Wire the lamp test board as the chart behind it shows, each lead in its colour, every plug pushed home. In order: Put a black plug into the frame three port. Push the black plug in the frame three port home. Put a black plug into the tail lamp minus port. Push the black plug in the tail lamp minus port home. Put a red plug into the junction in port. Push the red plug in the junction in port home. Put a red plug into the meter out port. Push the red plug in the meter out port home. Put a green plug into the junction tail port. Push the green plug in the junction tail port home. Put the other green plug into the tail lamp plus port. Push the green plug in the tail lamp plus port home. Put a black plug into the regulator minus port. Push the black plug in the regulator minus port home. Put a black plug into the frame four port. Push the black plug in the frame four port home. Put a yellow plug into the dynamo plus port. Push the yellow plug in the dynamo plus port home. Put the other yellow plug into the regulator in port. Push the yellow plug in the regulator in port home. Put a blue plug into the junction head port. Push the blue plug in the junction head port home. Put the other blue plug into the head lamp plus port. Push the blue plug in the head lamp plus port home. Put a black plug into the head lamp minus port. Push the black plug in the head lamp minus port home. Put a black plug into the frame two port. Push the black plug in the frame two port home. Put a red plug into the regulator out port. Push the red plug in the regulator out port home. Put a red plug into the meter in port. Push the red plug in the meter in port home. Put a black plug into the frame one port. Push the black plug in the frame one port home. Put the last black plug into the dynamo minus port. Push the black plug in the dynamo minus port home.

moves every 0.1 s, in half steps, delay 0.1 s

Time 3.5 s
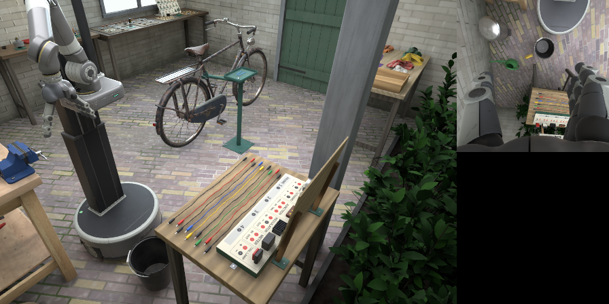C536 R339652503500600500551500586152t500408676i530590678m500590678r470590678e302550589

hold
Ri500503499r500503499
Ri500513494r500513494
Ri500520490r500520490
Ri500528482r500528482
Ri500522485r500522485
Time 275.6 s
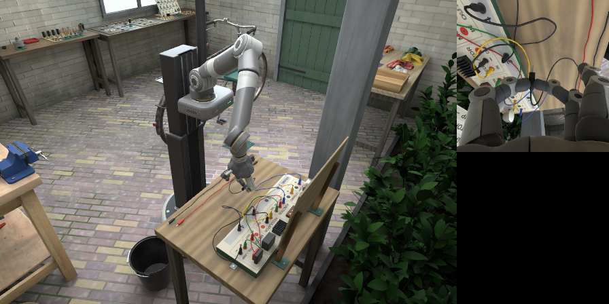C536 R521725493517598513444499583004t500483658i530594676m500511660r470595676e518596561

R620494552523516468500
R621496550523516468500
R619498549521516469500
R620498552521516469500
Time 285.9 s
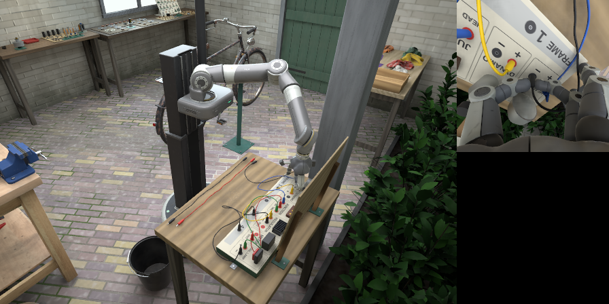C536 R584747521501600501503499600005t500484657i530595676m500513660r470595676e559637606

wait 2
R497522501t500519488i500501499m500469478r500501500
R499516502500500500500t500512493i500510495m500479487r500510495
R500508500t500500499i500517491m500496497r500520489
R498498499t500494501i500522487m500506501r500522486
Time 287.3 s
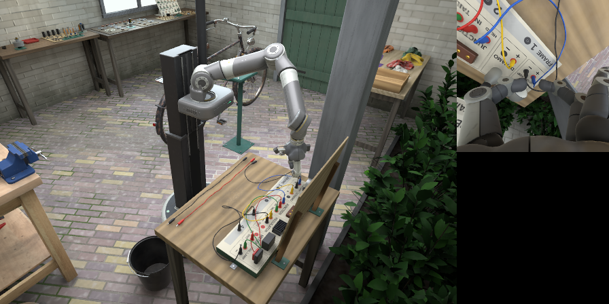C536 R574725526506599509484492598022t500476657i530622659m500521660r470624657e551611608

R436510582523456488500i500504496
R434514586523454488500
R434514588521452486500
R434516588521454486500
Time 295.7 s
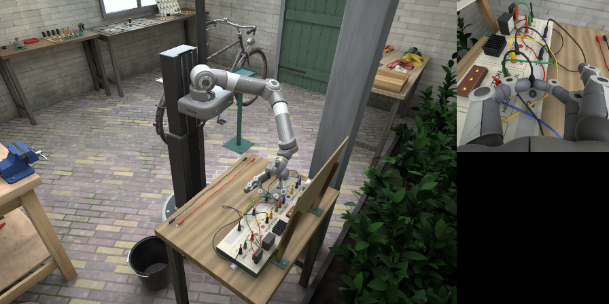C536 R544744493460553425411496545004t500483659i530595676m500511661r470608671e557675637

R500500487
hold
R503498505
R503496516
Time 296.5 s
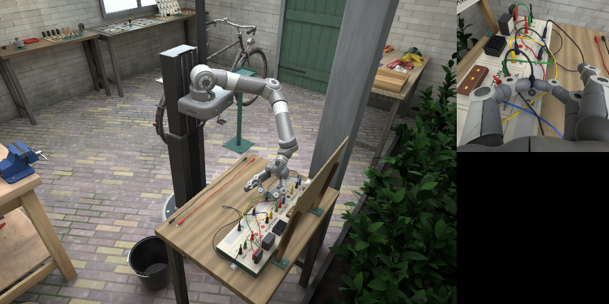C536 R544743496460553425411496545004t500484659i530595676m500511661r470608671e556675640

Rt500510494m500485491
Rt500507496i500499500m500489494
Rt500506496m500491495
hold
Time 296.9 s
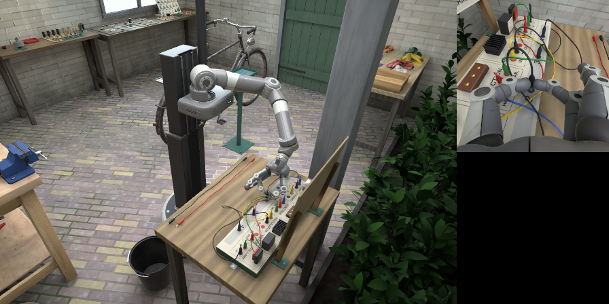C536 R544742497459553425411496546004t500483659i530594677m500511661r470608671e556674641

Ri500501500
R498502499499500497500t500507496m500488494
R497504501496498492500t500508495m500488493
R497506501496498492500
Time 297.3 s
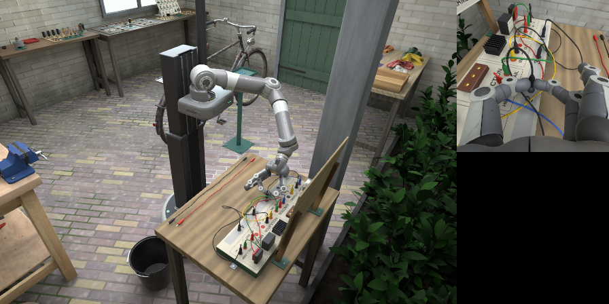C536 R544743497461553424411499545004t500484659i530595676m500511661r470608671e556675642

R499508502
R500510500
R500510500
R500508500
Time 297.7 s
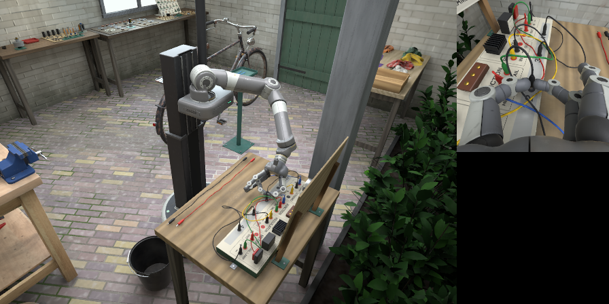C536 R544744497462553424411501545004t500484659i530595676m500511661r470608671e555675642

hold
Rt500509494m500485491
Rt500511494m500483490
Rt500512493m500481488
Rt500513492m500479487
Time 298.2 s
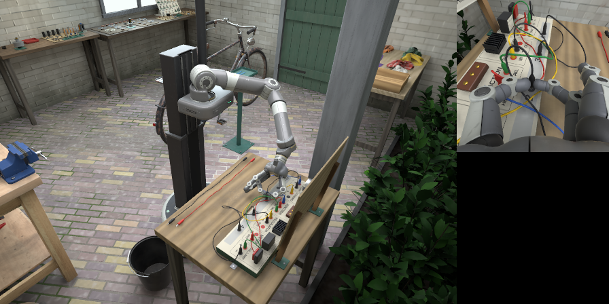C536 R544745497462553424411501545004t500484659i530595676m500511661r470608671e555676642

Rt500515490m500476484
R501502503
R503502505t500516490
R503502505
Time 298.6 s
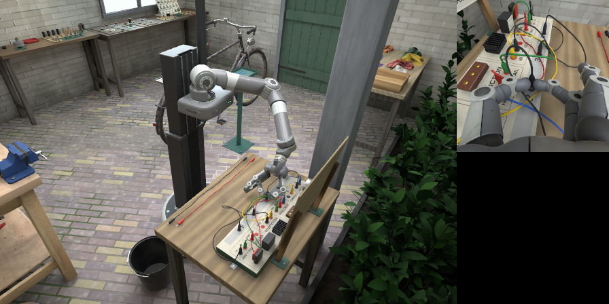C536 R544745498462553424411501545004t500483659i530595676m500511661r470608671e555676642

R502502507
R503504505
R501506503
R501508503
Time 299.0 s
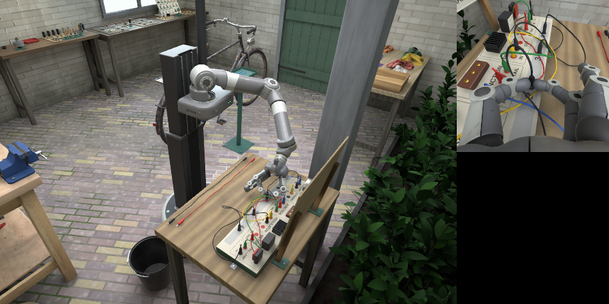C536 R545745499462552424411501545004t500483659i530595676m500511661r470608671e555677643

R501510503
R500510500
hold
R498504499
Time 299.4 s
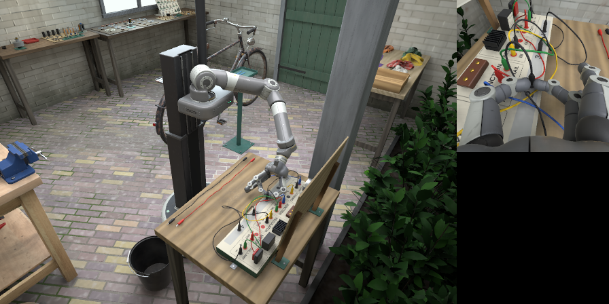C536 R545746499462553424411501545004t500483659i530595676m500511661r470608671e555677643

hold
hold
hold
R498502499t500517489m500475483
R498500499
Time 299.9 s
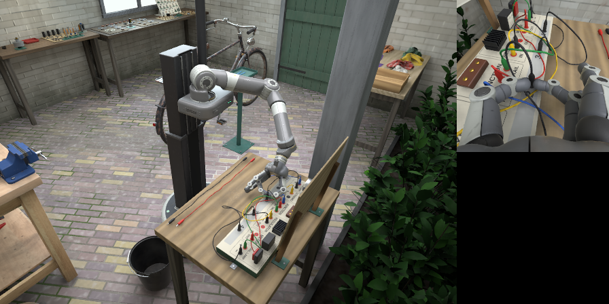C536 R545746499462553424411501545004t500483659i530595676m500511661r470608671e555677643

hold
R498502499m500474482
hold
R500504500
R500506500
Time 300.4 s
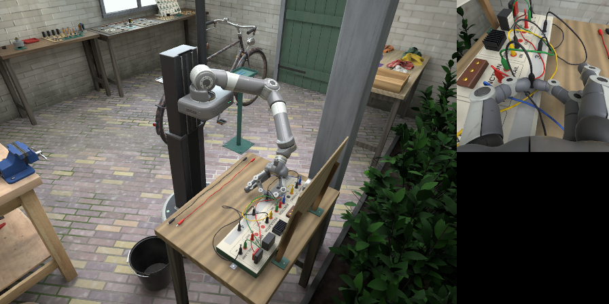C536 R545746499462553424411501545004t500483659i530595676m500510661r470608671e555677643

R497508501
R497510501
R498512499
hold
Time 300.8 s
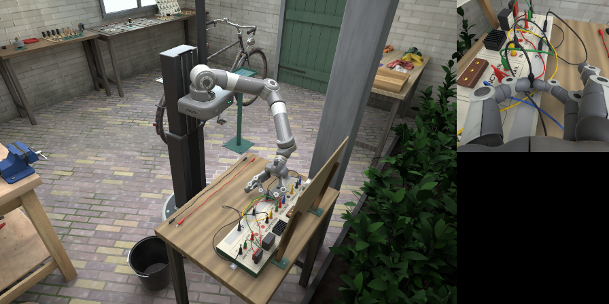C536 R545747499462553424411501545004t500483660i530595676m500510661r470608671e554678643

hold
Rt500519487m500475483
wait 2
Rt500517488i500503498m500478485r500502499
Rt500509493i500514492m500490492r500505496
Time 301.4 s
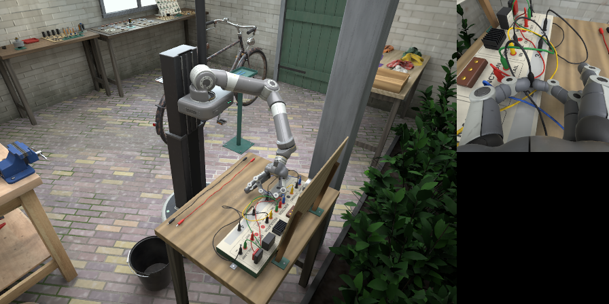C536 R545747499462553424411501545003t500483660i530595676m500509660r470608671e554678643

R500502500t500499497i500524485m500505498r500514489
R500500500503500499500t500495499m500510500r500513490
R499496497514500494500t500495499i500515490m500511501
R497494497527500488500t500494499i500509493r500507494
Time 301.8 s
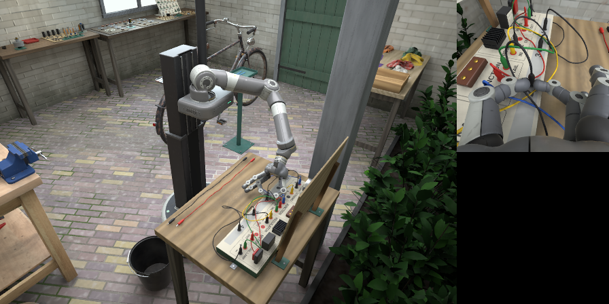C536 R545747499463553424411501545007t500482658i530615665m500513658r470615666e555677643

R499494496532500485500i500506495m500503501r500505496
R500494494535500484500t500497499r500505496
R499494496535500484500i500502498
R497494495535500484500r500505496
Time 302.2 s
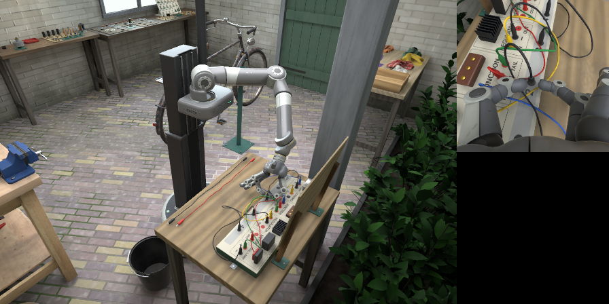C536 R545747498470575441411500545020t500477657i530624657m500520660r470621660e561643623

R499494496535502482500
R500494494537502483500t500500501
R500496494537500485500
R498496493535500484500r500502498
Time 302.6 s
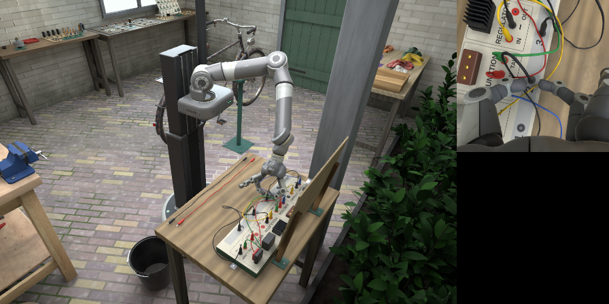C536 R545746498480591462411499545020t500477657i530624657m500520660r470623659e555623601

R497498495535502482500
R497498495537502483500t500500501
R497498495535500484500t500501501
R497500495532500485500
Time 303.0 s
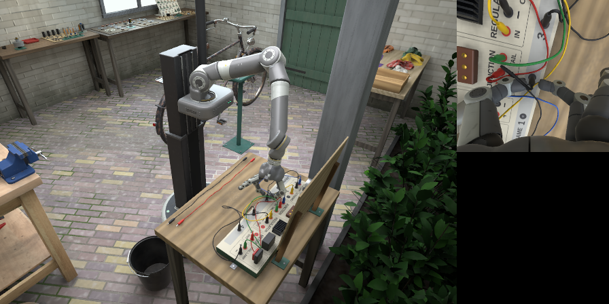C536 R545745498490598484411499545020t500477658i530624657m500520660r470623659e548616586

R499500497523500488500
R498500499512500495500r500503497
R499502502504500499500
hold
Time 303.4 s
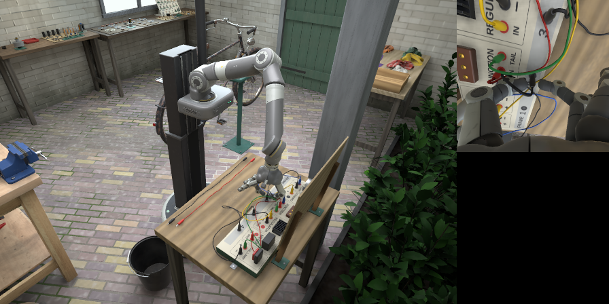C536 R544745497498600501410498544019t500478658i530624657m500520660r470623659e541614574

hold
hold
hold
R500500500t500505500m500495500r500502498
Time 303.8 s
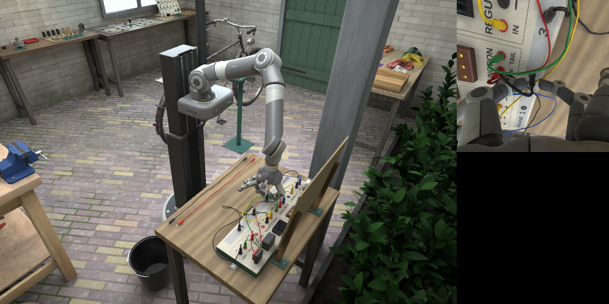C536 R545745497498600501410498544019t500478658i530624657m500520660r470622659e541614574

hold
Rm500495500
Rt500504500m500495500
Rt500501500m500495500
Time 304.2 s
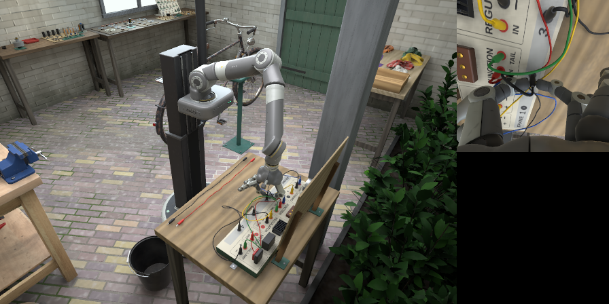C536 R545745497498600501410498544009t500482659i530624657m500515661r470621660e541614574

Rt500506496i500498502m500489494r500502498
Rt500514491i500494505m500477485r500498501
Rt500521486i500493506m500468476r500495504
Ri500492506m500470478r500493505
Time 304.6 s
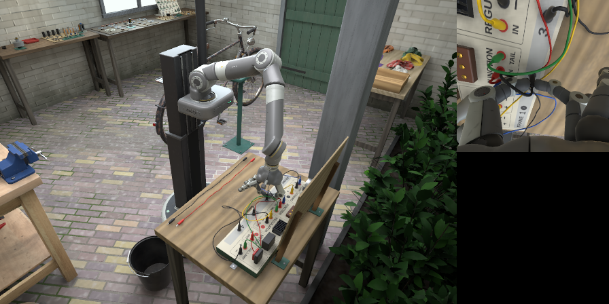C536 R544745497498600501410498544005t500484658i530620661m500512660r470616664e541614574

Ri500492506r500495504
R500502500i500492506m500469477r500496503
R500508500t500520486i500492505
R500514500i500492505r500499501
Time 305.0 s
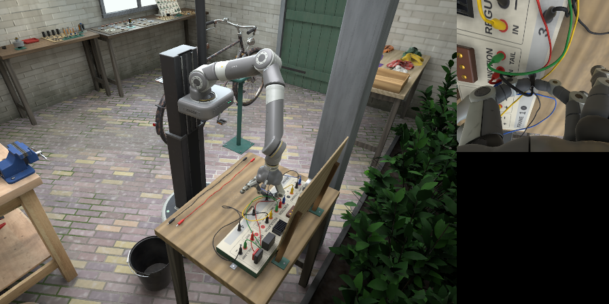C536 R544746497498600501410498544005t500484658i530611668m500513660r470609669e541615574

R500520500i500492505
R499524502t500520487i500492505
R499530504i500492505
R499532504i500492504
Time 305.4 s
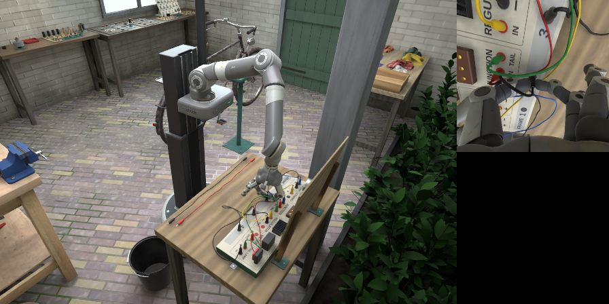C536 R544747497499600500410499544005t500485657i530601673m500513660r470608670e541616573

hold
R499524504
Ri500498501r500499500
hold
Rr500498501
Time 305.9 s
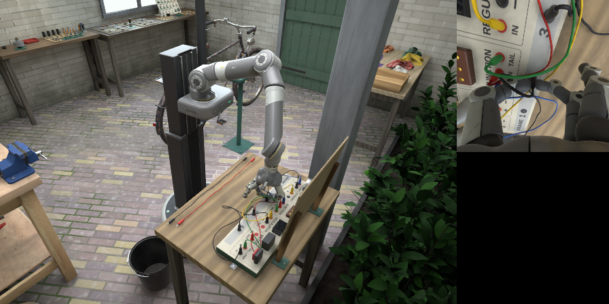C536 R544748497499600500410499545005t500485657i530596676m500514659r470607671e541616573

Ri500499500r500495503
R499522504t500518489i500502499m500470480r500496502
R499518502500500500500t500509495i500513493m500482490r500506496
R499512502t500498499i500517491m500499498r500514491
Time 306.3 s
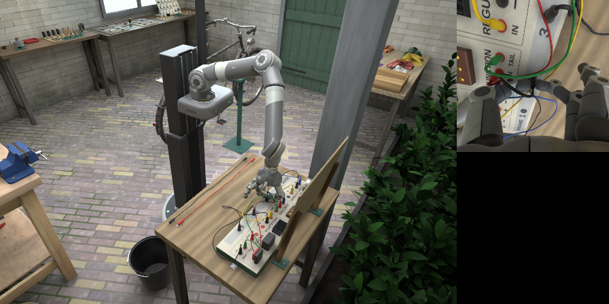C536 R544748497499600500410499545005t500485657i530596676m500514659r470603673e541616573

R500506500t500493501i500521487m500506501r500516489
R504490506t500493502i500518487m500508502r500513490
R510468520t500493502i500514489m500508502r500509493
R514444528t500494502m500504501r500506495
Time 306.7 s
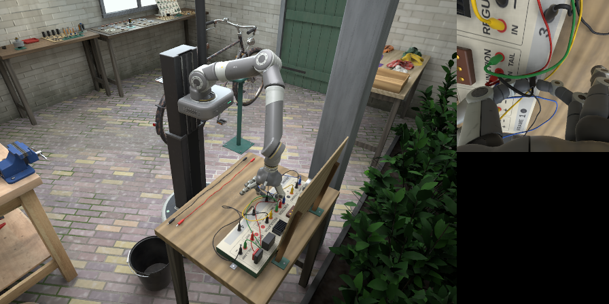C536 R545746498499600500410499545016t500479657i530619662m500519660r470620661e541613576

R510424522499500504500t500498501m500501500r500503497
R488416505496500507500t500501500m500499500
R452420486493502508500
R416440473490504511500t500501500
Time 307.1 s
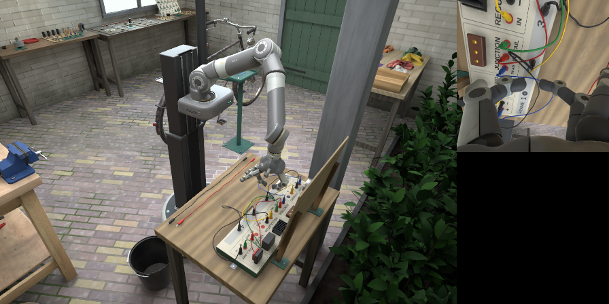C536 R546732501497600497410498544022t500476658i530624657m500521660r470624658e541605583

R390476462487504513500
R379504459485504514500
R373512459485504514500
R371512458485504514500
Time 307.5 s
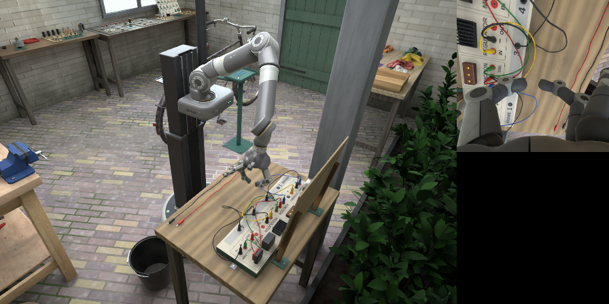C536 R520725493487598487412495548020t500477658i530625657m500521660r470625657e536600581

R373512459485504514500
R374512459486504517500
R374512459486504517500
R373512459485504514500
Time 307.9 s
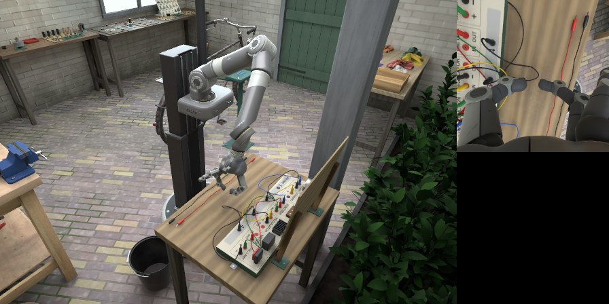C536 R491727483476594478415490551020t500477658i530625657m500521660r470625657e533603572

R373512457483504513500
R378518461485504514500
R393532465485504514500
R413550470486504512500
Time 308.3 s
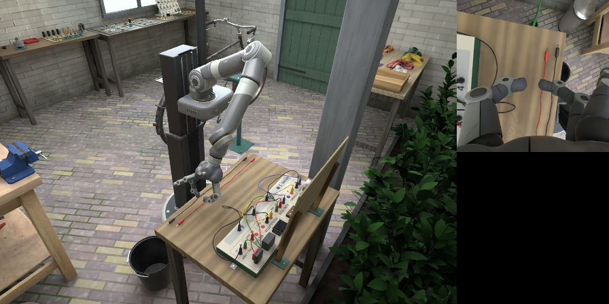C536 R464731474466589469417488555020t500477658i530625657m500521660r470625657e525606559

R434564477489502509500
R451570484491502508500
R464570488493502508500
R479556493494500504500
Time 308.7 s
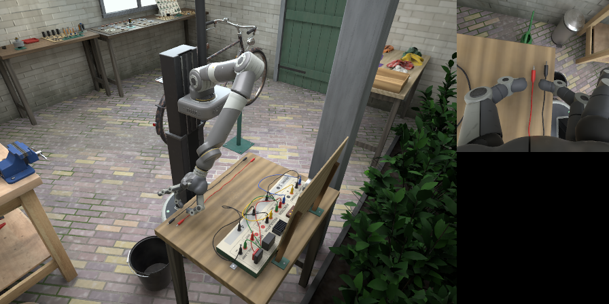C536 R450744469459584463419486558020t500477658i530625657m500521660r470625657e518616547

R490532497495500503500
R496510499
R500504500
hold
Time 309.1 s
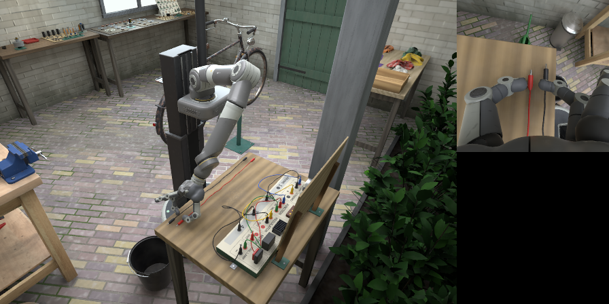C536 R447750469457582461420486558020t500477658i530625657m500521660r470625657e516617545

hold
hold
R502518501
R501536503501500498500
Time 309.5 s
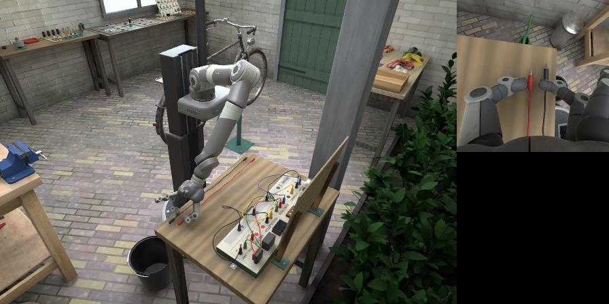C536 R447751468458582461420486558020t500477658i530625657m500521660r470625657e515617544

R501542503
R499534502
R502518501
hold
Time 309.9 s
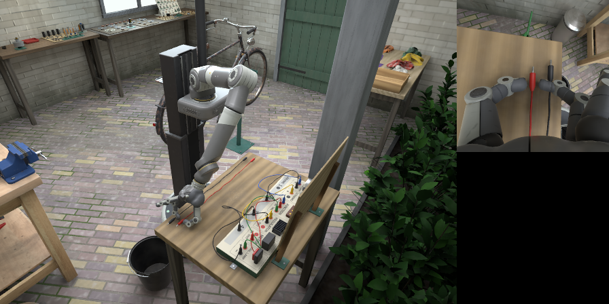C536 R447759469458582461420486558019t500478658i530625657m500521660r470625657e512622541

hold
R499502502t500503501m500495500
hold
Rt500504501m500495500
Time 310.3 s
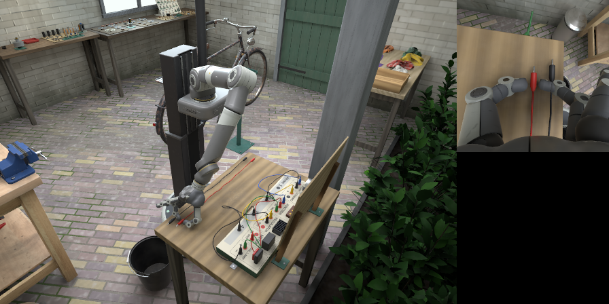C536 R448759469458582461420487558018t500478657i530625657m500520660r470625657e512621540

Rt500504500m500495500
Rm500495500
Rt500503500m500495500
Rt500503500m500500499
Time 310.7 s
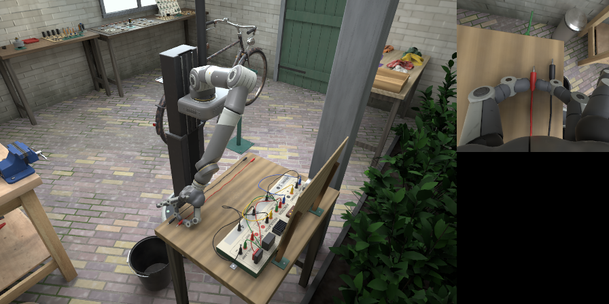C536 R448759469458582461420487558007t500483658i530625657m500513660r470625657e512621540

Rt500500499m500497498
Rt500501499i500496503m500494497r500496503
R499492502t500501499i500494505r500494505
R503478505t500502499i500493506r500494505
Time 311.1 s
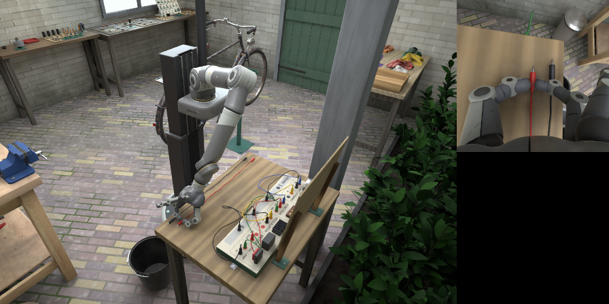C536 R447759469458582462420487558005t500483657i530622659m500512660r470622659e512621541

R507468511t500504498i500493505m500494497r500494505
R513464519i500492506m500494497r500492506
R519464525t500505498i500492506m500493497r500492506
R517466525i500492505r500492505
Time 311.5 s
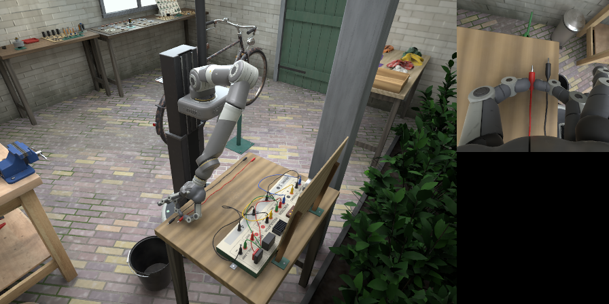C536 R450752472458582461420487558005t500483658i530614665m500511660r470614665e515614546

R512478516t500505497i500492505r500492505
R504492508i500492505r500492505
R499498502i500492505r500492505
Ri500492504r500492505
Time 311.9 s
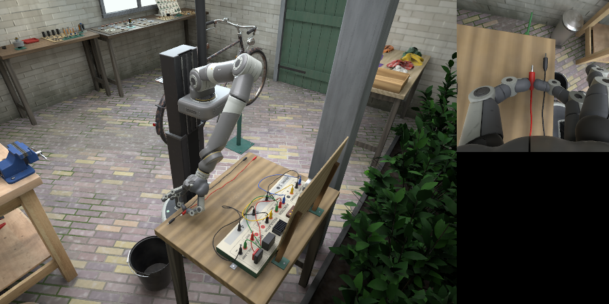C536 R452748475458582461420487558005t500483658i530604672m500511660r470605671e517612549

Rr500493504
Ri500496502
R501496498501500498500i500496502
R509472497504508489500
